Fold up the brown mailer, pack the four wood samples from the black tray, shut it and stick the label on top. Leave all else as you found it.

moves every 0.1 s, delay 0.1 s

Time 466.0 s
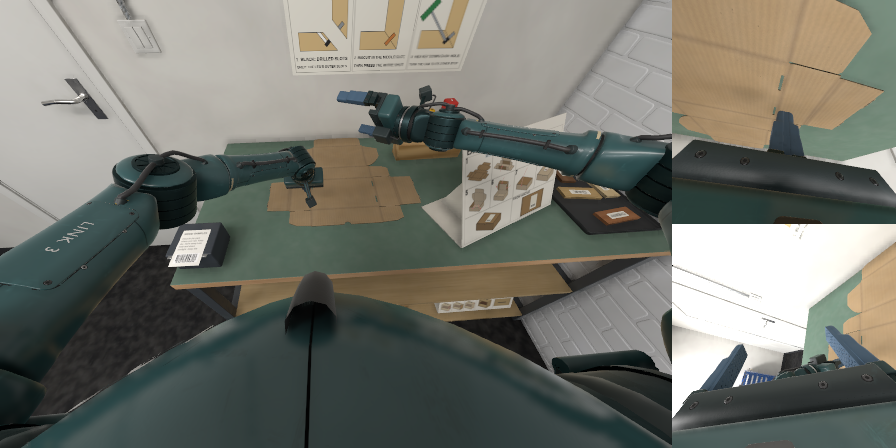C552 R507571389428518568545586525110e602549301 L473635392496586550400500493000e435558308 E496551

R534540538461538533500e484515509
R532544529464537532500e484515508
R531546521466537532500e484517507
R529547513469536530500e485516505
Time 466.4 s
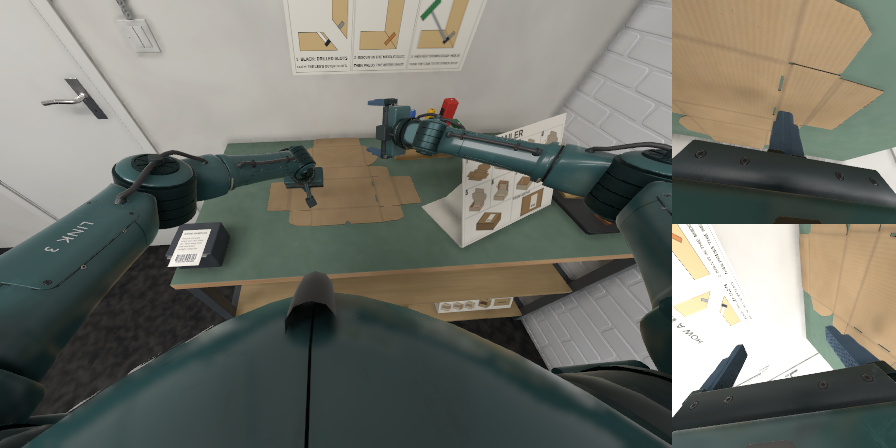C552 R522588406458537583495591458110e595555305 L473634392497586550400500493000e435558308 E496551

R526547505471535528500e486515504
R523545499474534525500e486514504
R520544494476533523500e487513503
R516540491479530520500e488511503
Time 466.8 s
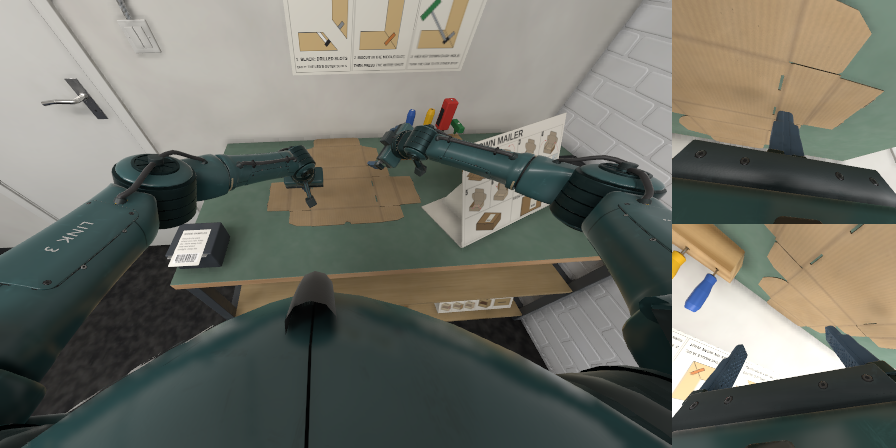C552 R533608408480559578437553444110e589561306 L473634392496586550400500493000e435558308 E496551

R513537488480529518500e489511501
R510533486483526515500e490510502
R508529486485522512500
R506524487487519510500
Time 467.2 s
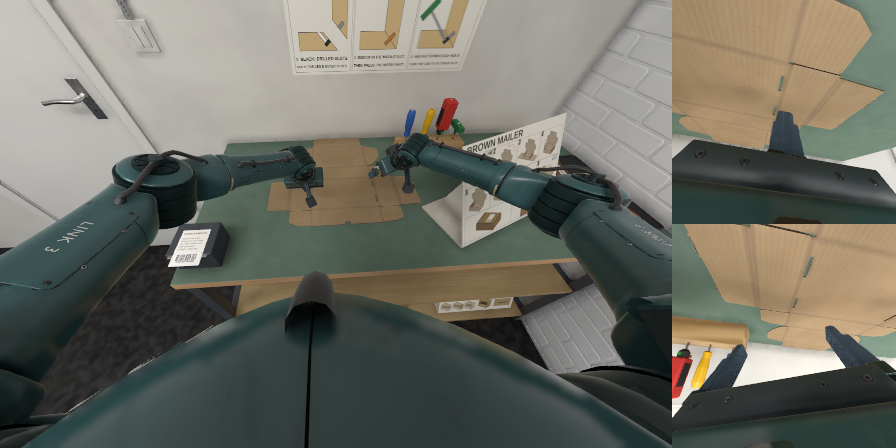C552 R539624403492577564407518467110e585566307 L473634392497586550400500493000e435558308 E496551

R504519488490516508500
R502515490492512506500
R502510493494509504500
R501506496497505502500
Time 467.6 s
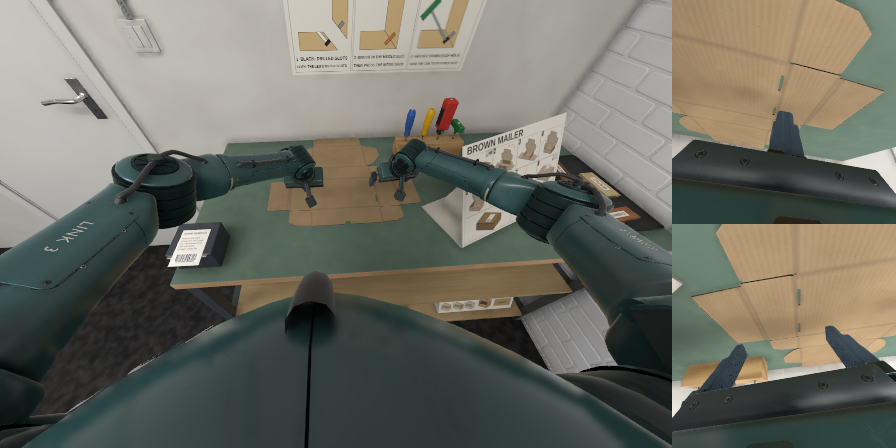C552 R540633398496585552401502488110e582569307 L473634392497586550400500493000e435558308 E496551

hold
R500500500500500500500
hold
hold
R498507500500500500485 L499510500
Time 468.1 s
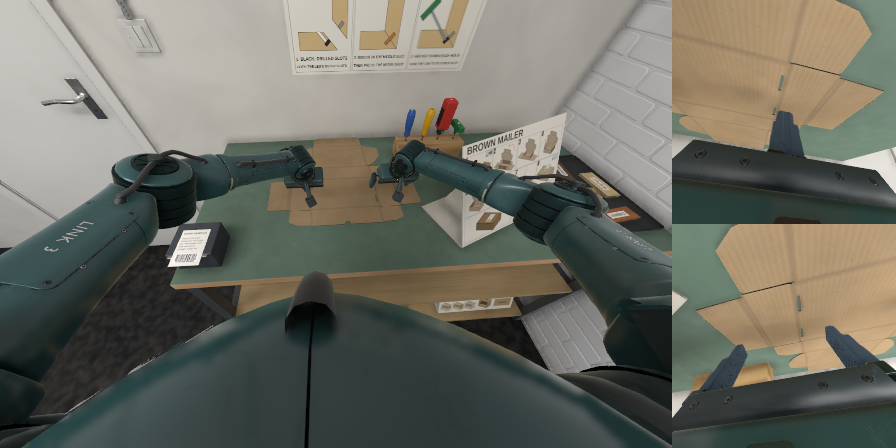C552 R541634397496587550400500493110e582570307 L473634392496586550400500493000e435558308 E496551

R496513500500500500471 L497520500
R495517500 L497527500499501500500
R495516501500500500470 L497524500
R495517500 L499518499
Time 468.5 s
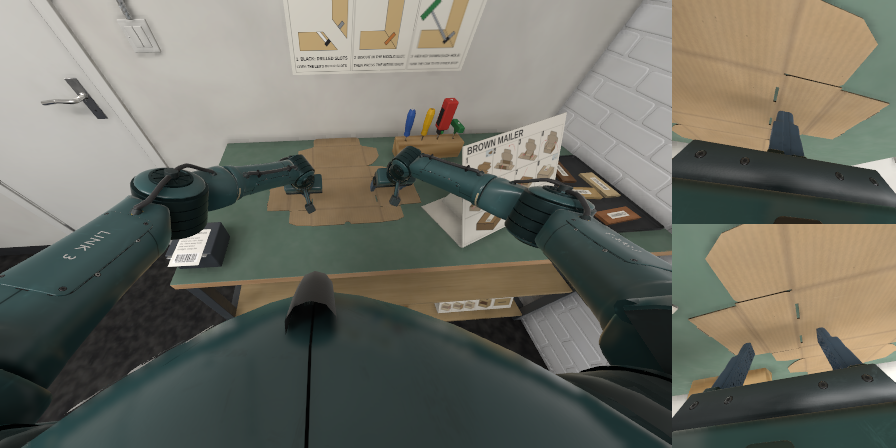C552 R539639397497587550400500493083e579572307 L472643392497587549400500493000e438563307 E496551

R495516500500500500481 L499511500
R497515500e491503501 L499508500
R498514500 L500507500
R499513500 L500506500
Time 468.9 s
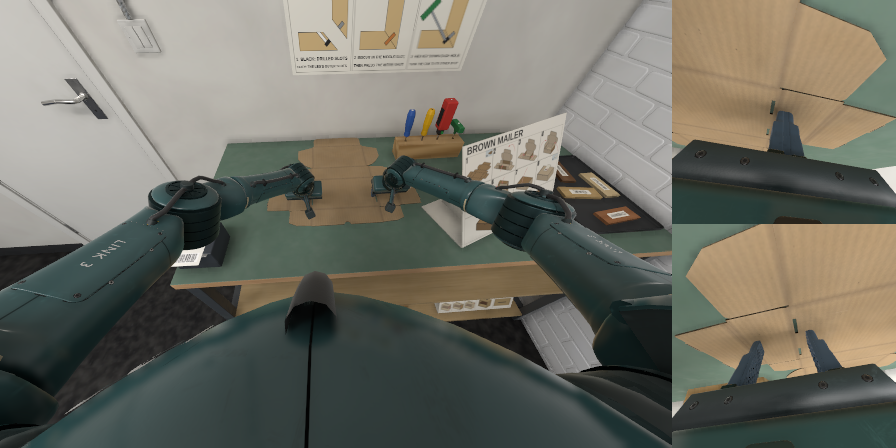C552 R538646397497587550400500493059e575574308 L472648392497587549400500494000e441567305 E496551

R499512500 L500506500
L500505500
R501506500
hold
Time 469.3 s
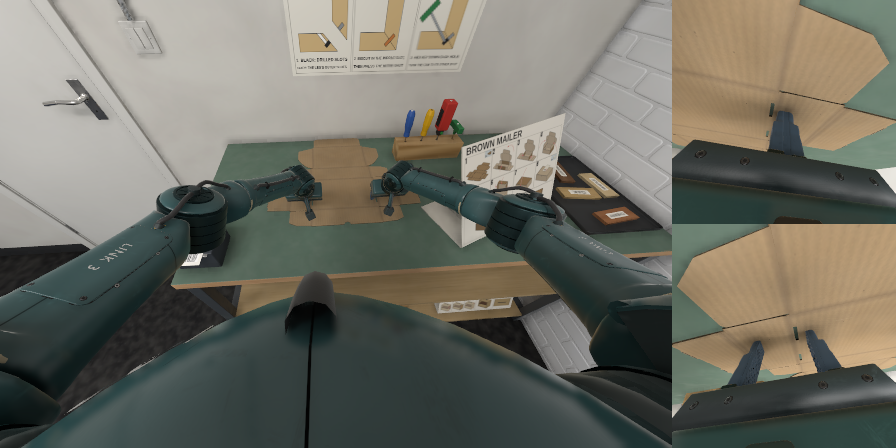C552 R537649398496586550400499493059e572576308 L472649393497587550400500494000e443569305 E496551

hold
R490505500 L490505499
R480505498 L480505497
R474505492498500499500 L472505492498500500500
R476505484496500499500 L474505485496500500500
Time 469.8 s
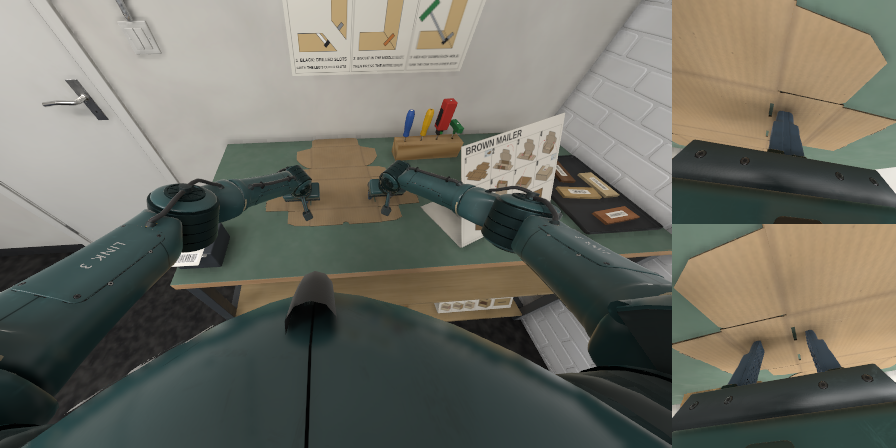C552 R533649398496586550400499493059e570576308 L469648392497586550400500494000e438568306 E496551

R483506473493500499500 L481505473493499500500e466487501
R490506463491500499500 L488506464491499500500
R494506457490500499500e519500495 L492506457489500500500
R495506457490499499500 L493506456489500500500
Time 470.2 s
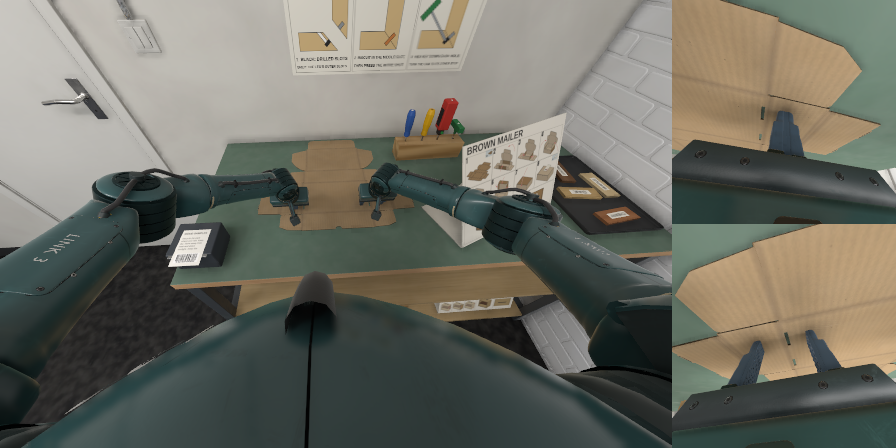C552 R527649388497590544400499494059e573577307 L462648383498590544400501494000e424563306 E496551

R494506457489499498500 L493506456490500500500
R494506457490500498500 L493506457490499500500
R495506457491500499500 L494506457490500500500e480493494
R495506457491499499500 L494506457491500500500e481493494
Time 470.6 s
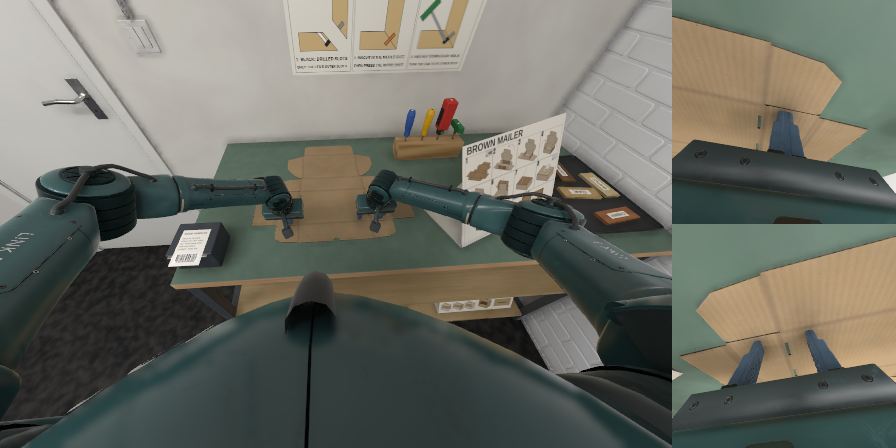C552 R524649372497595533400500494059e579576305 L459649366498594533400500494000e413559303 E496551

R495506458491499499500 L494505457491500499500e481495493
R494506457491500499500 L494505457491500499500
R495506456492500498500 L494505457492500500500
R495505459492500499500e507502495 L494505460493500500500
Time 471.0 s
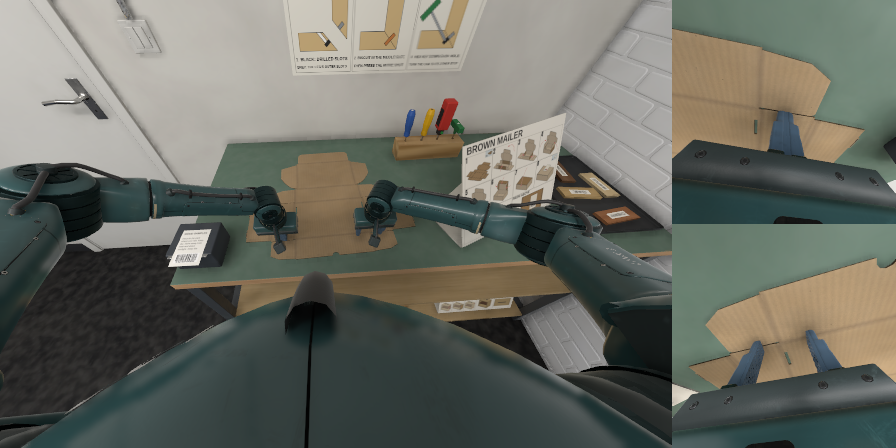C552 R522650355498597523400499493059e584578302 L457649350499598522400501494000e404556300 E496551

R498505472 L496505473494499500500
L498505487
R500505496498500499500
hold
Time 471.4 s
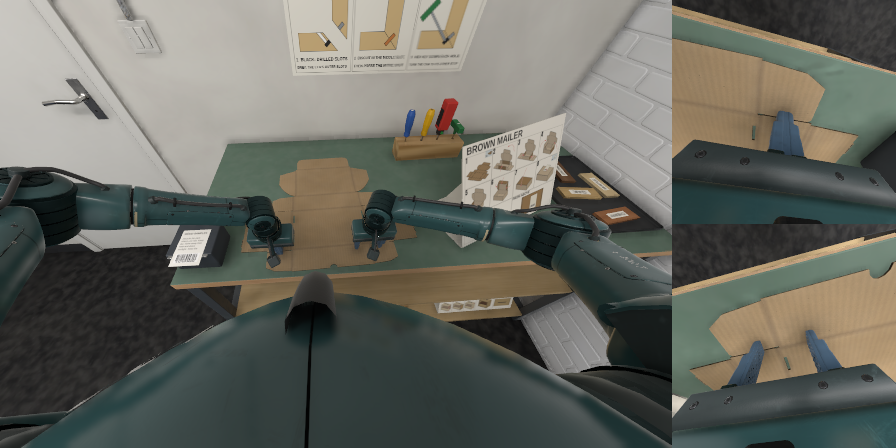C552 R520650345498599517400499493059e586578301 L455649339499599516400500493000e400556298 E496551

hold
R504493508499500500497 L495493505
R508482519500500500484 L491483515
R514482533 L486482530501500500500
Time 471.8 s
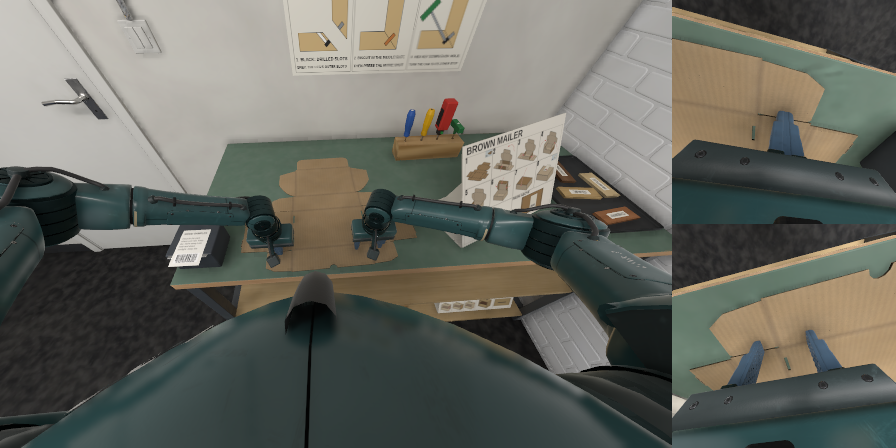C552 R521649345498599515400500493057e586577301 L455648339499599515400500493000e400555298 E496551

R519491539501499499483 L483490538e505494504
R522497543 L482497541502499500500
R522498544502499500483 L482498543
R522498543 L482498541502499500500
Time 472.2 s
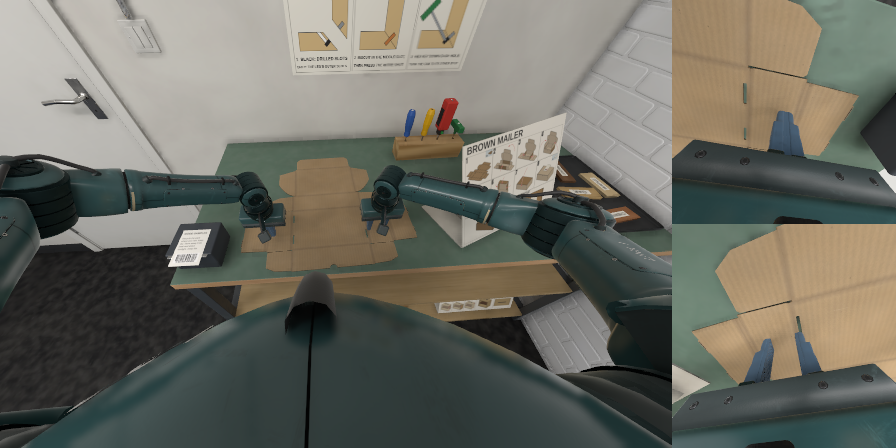C552 R528644361499599517400500492031e585573304 L448643354499599517400500493000e401553299 E496551

R522498543502499500485 L482498541
R521498544502499500500 L482499542502499501500
R521499543502499500491 L483502540502499501500
R515504537 L487507531
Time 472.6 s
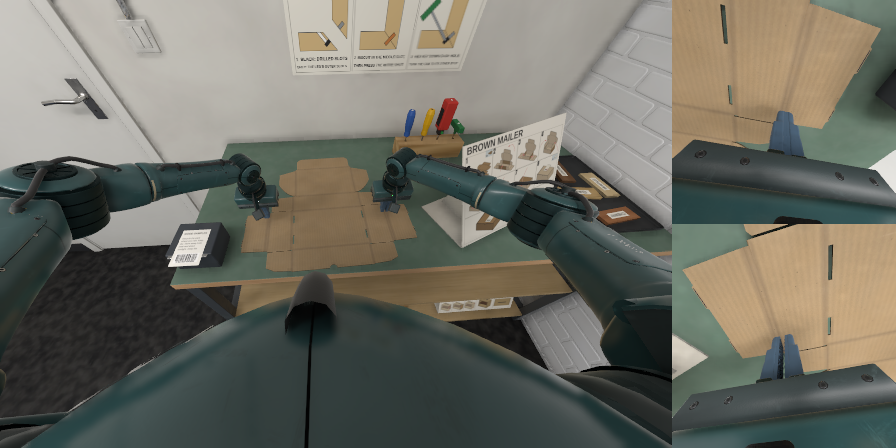C552 R537643379498598519400500491004e579572307 L441643372499598519400500491000e408557302 E496551

R510510531 L491512522
R505513524 L495514515
R503513514 L498512508
R501512505 L499510502
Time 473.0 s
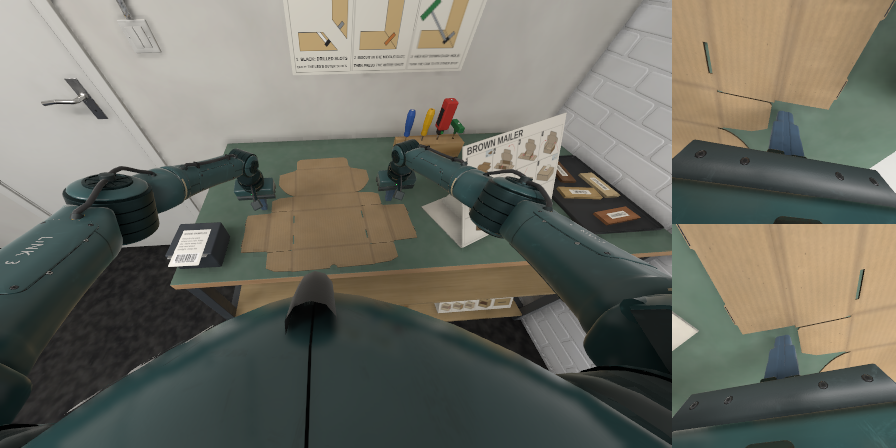C552 R542647392498598520400499490000e563570312 L437647382498598520400500491000e420564304 E496551

R500511501 L500509500
R500510500 L500508500
hold
L501505501
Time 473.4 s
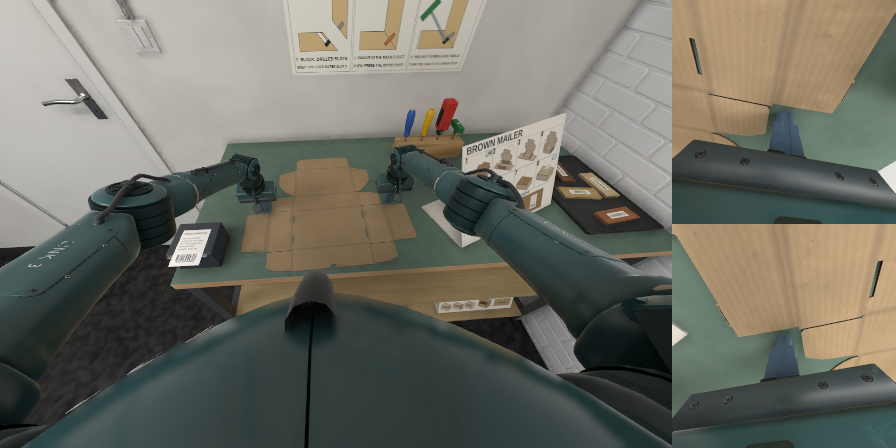C552 R542650394498598520400500490000e553570313 L436650383498598520400500491000e424567305 E496551

hold
hold
R495504492498501500500 L503504493498500499500
R491503483496501500500 L505503486496500499500
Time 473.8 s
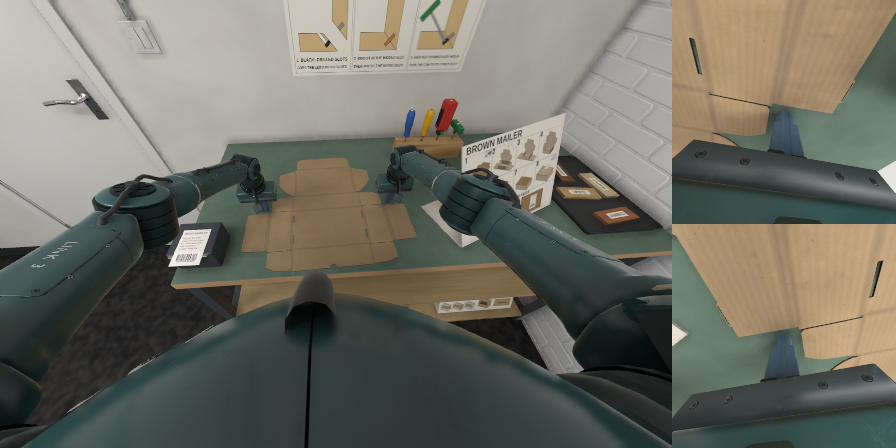C552 R542650394498598520400500490000e553570314 L436650383498598520400500491000e425567305 E496551

R489503474492501499500 L505503479493500499500e486493500
R489503469488502499500 L502503476489500499500
R490503468487502499500e507500498 L497503473487500499500
R491503466490502499500e519502496 L495503470488501499500
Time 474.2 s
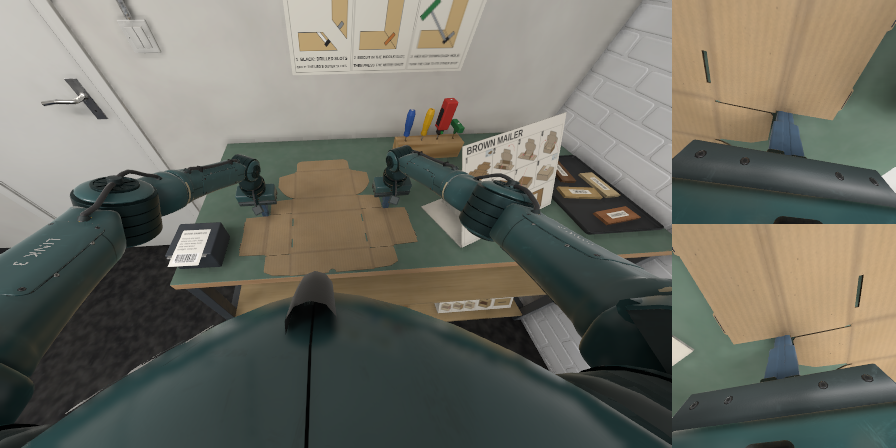C552 R539650385499599510400500492000e562572312 L438650376499599512400500491000e420564304 E496551

R494502474493501499500 L493502476492501500500
R498501493 L494501494496501500500
R498500508 L497500508
R494500510 L504500510
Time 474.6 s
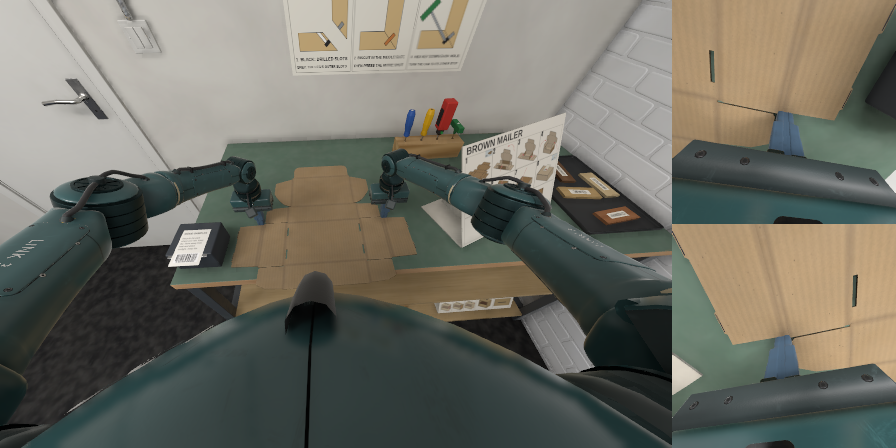C552 R536651376501600500400501494000e565573311 L435650369500600500400500492000e416564303 E496551

R492500504 L508500505
R494500501
hold
hold
